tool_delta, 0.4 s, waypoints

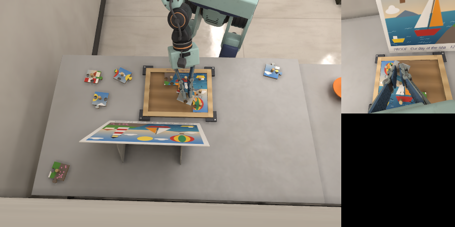R 52 807 386, 11 86 -50, -98 0 -21, 10. Base. Camera 895, -1 94 35, 100 1 0

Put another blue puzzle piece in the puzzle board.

R461543483519500468490
